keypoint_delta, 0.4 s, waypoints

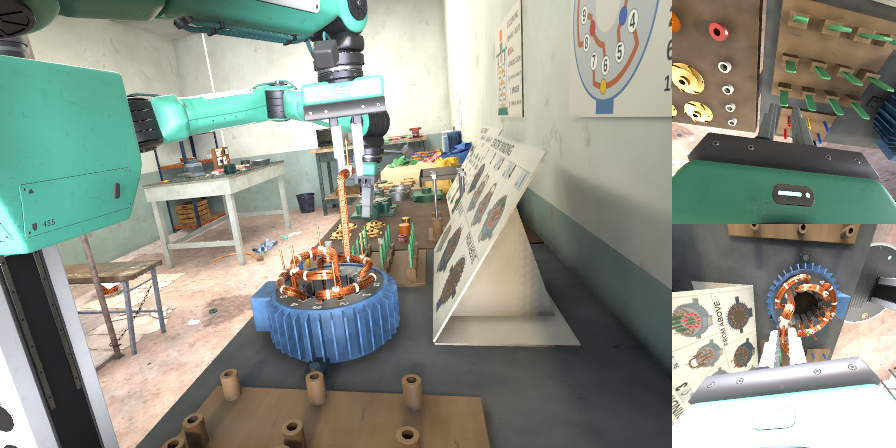R 14 56 567, -1 100 1, -100 -1 0, 13. L 51 199 922, -14 99 3, -23 -1 -97, 21. Base. Camera 1122, -3 23 97, 99 13 0

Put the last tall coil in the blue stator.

R498540523489500502515500501 L500500500 B500500500
